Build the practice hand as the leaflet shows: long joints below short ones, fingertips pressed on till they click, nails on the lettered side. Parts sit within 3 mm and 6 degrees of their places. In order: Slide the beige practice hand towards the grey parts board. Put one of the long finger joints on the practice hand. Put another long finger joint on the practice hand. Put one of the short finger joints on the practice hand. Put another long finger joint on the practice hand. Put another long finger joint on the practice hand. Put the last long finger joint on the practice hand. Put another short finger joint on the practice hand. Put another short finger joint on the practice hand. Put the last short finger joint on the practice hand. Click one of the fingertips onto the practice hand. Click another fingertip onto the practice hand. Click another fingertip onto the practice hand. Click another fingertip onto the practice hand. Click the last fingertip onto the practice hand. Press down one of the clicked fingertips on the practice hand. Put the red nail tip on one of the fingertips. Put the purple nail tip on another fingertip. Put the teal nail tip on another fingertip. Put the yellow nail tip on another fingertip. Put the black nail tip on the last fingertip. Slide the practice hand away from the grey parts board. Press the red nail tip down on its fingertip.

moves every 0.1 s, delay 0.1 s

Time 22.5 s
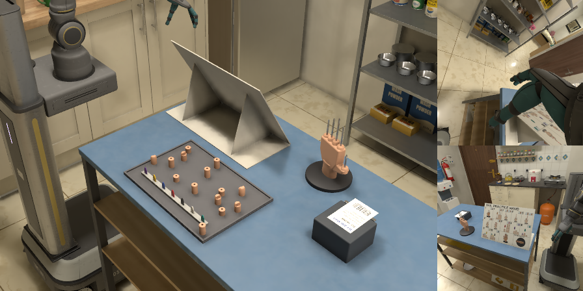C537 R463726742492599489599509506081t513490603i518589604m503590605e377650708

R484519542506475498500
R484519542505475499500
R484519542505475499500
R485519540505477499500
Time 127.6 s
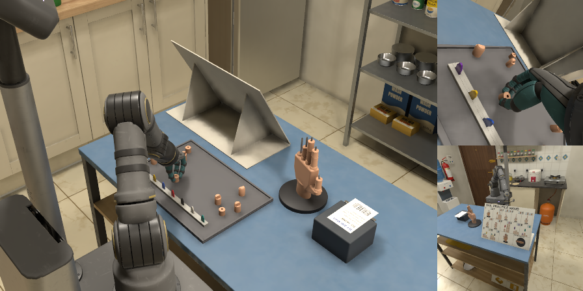C537 R466772578500600500550500587011t513525605i520549605m506550606e451667502

R502471500t500506498
R504467499500501500500
R508466498500504500500
R518466497500507500500m499496498
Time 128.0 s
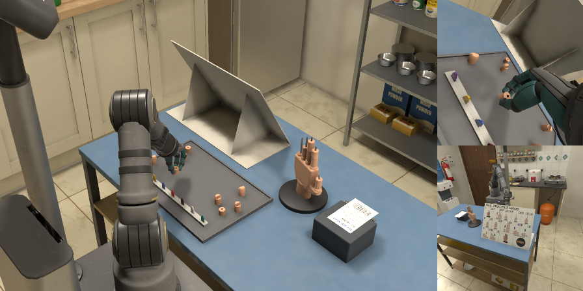C537 R467764578500600500550500586011t513525604i520549605m506550606e455663498

R530466495500511500500
R544465493500515500500
R554464491500518500500t500506499i499497499
R559464490500519500500
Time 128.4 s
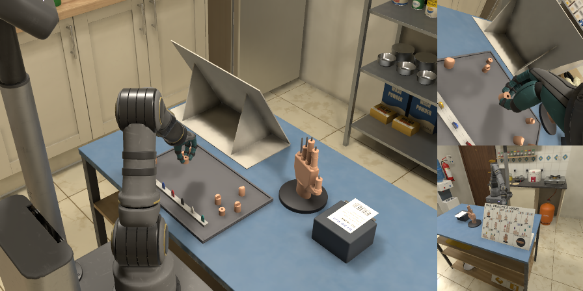C537 R476753577500600500561500579011t513525604i520549605m505549606e459659492

R562464489500519500500m500496498
R564465489499519500500t500507498
R565466489500520500500
R565467489500520500500
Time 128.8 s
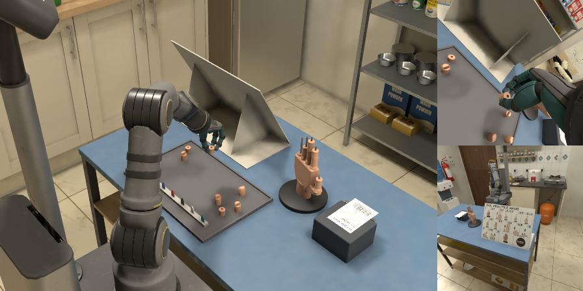C537 R495742574500600500576500565011t513525604i520548605m505549605e464657488

R565468489500520500500
R565468489500519500500t500507498
R566469489500518500500
R566469488500513500500
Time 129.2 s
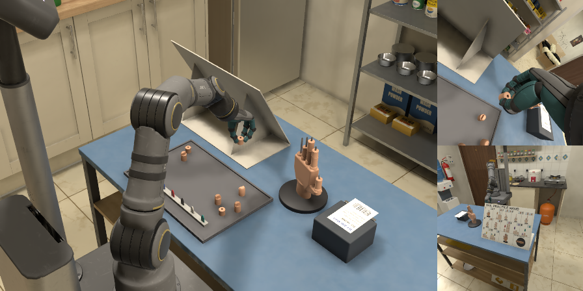C537 R516732571500600500588500548011t513526604i520548605m505549605e468657487

R566470488500508500500
R566471488
R565472489
R561476490
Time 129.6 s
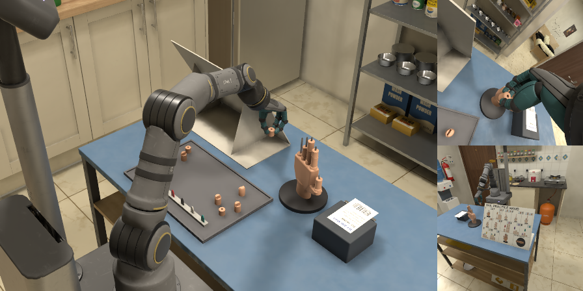C537 R536723567499600500592501539011t513526604i520548605m505549605e474659488

R555481491
R546488492
R536496493
R524502495
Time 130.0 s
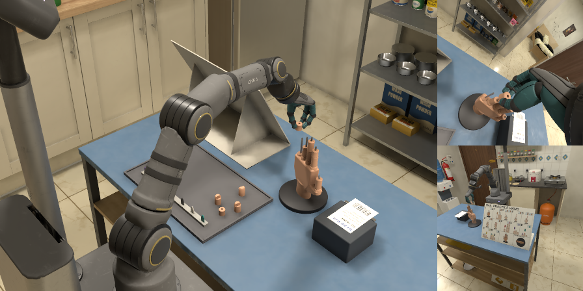C537 R553717565499600500592501539011t513526604i520548605m505549605e482663490

R513506497
R506506499
hold
Rt499507498
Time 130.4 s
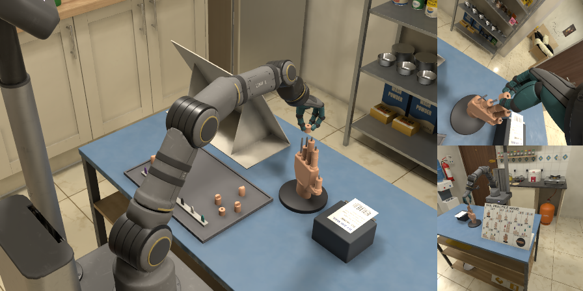C537 R557719564499600500592500539011t513526604i520548605m505549605e485665490

hold
hold
hold
hold
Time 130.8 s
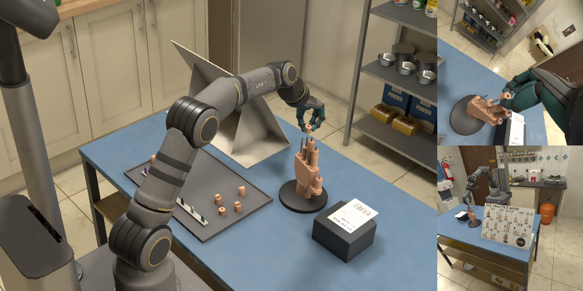C537 R557719564500600500592500539011t512526604i520548605m505550605e485665491

R500502499498500498500
R499505500496500497500
R499508500496500497500
R500509500497500498500
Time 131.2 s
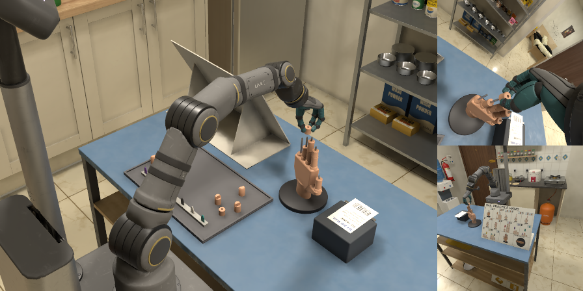C537 R557720564502600498592499539011t512526604i520548605m505550605e485665491

R500508500
R501507499
R501508499
R501510499
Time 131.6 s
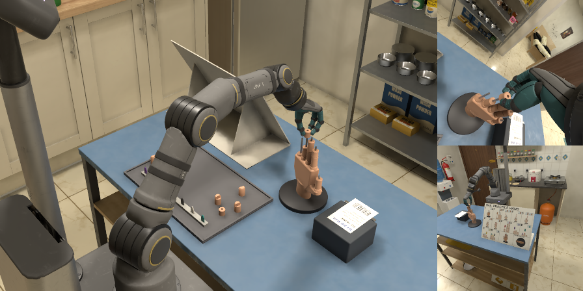C537 R557723564503600496592499539011t512526604i520548605m505550605e484666492

R500516499
R500521500
R500520500
R500514500
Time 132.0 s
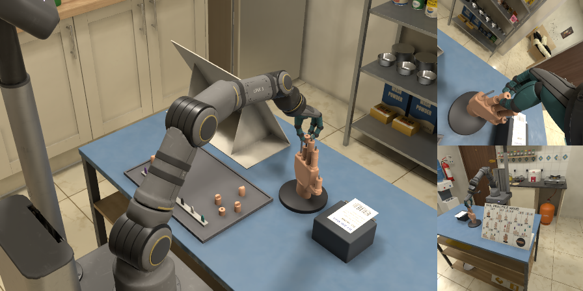C537 R557728564503600496592499539011t512526604i520548605m505550605e485666493

R500508499
hold
hold
Rm500494498
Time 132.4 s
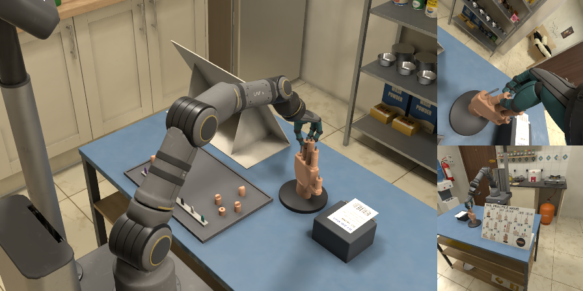C537 R557731564503600496592499539011t512526604i520548605m505550605e485667493

hold
hold
Rt500504500i500499500m500497499
Rt500501500i500500501m500500499
Rt500499500i500501500m500501500
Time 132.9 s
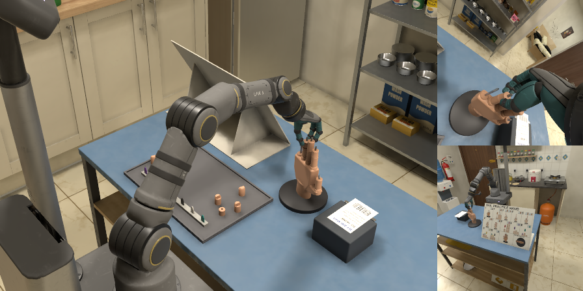C537 R557731564503600496592499539011t512525604i520549605m505550606e485667493

Rt500498500i500502500m500502500
Rt500498499i500502499
Rt500497500i500503500m500503500
Rt500494500i500509500m500508499
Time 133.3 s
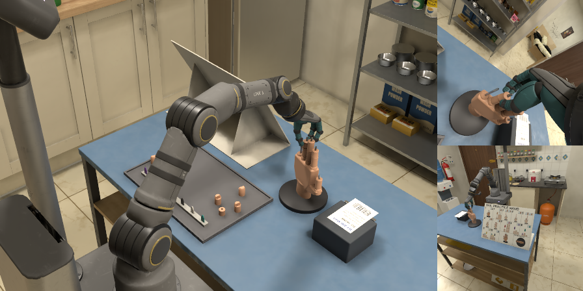C537 R557731564503600496592499539015t512524604i520551605m505552606e485667493

Rt501496500
hold
Rt501499500m500502500
hold
